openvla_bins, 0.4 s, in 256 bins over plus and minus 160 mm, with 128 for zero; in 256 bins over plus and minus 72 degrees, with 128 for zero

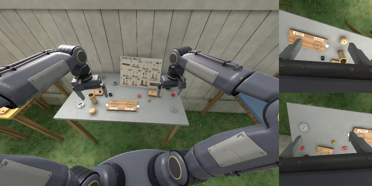R 165 6 536, 0 68 73, -99 11 -10, 110. L -240 18 499, 0 68 73, -99 11 -11, 110. Base. Camera 697, 0 -68 -73

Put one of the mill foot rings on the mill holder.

126 127 129 128 128 128 255 126 127 130 128 128 128 255 199 176 115
